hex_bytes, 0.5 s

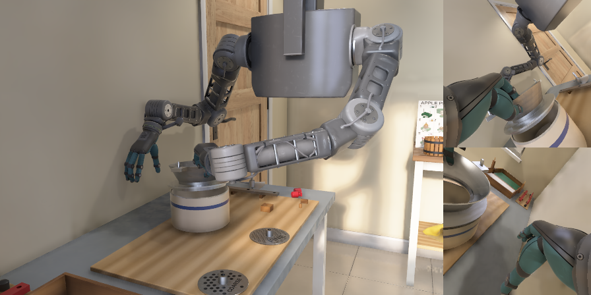R -248 318 1202, 0 100 0, -45 0 -89, 96, tips 15 -12 123, 21 106 124, 4 106 125, -13 107 122. L -49 269 1013, -25 74 62, 25 67 -70, 0, tips 16 -42 123, 23 -53 125, 6 -53 125, -10 -43 56. Base. Camera 449, 0 19 98, 100 2 0

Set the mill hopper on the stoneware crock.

80080080080080080000080080080080080080080080080080080080080482587985A7FA806FFF800800800800800800800800800800800800800800800
